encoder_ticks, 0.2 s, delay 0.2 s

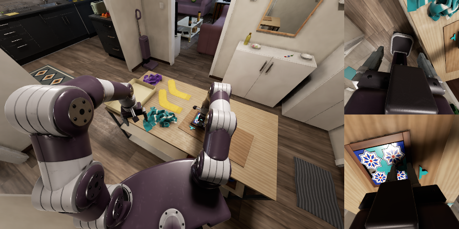R joints 30 57 21 79 0 23 108, 435 -406 56, 0 0 -100, -67 74 0, 29. L joints -20 15 12 105 0 48 20, 409 62 333, 0 0 -100, 0 -100 0, 94. Torso joints 770. Base. Camera 13 -23 876, 57 -17 -81, -29 -96 0
2390,2699,2288,2947,2045,2307,3281,29,1822,2220,2183,3240,2048,2597,2274,94,770,0,0,2048

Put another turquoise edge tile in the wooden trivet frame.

2390,2712,2290,2938,2045,2301,3278,25,1822,2220,2183,3240,2048,2597,2274,94,770,0,0,2048
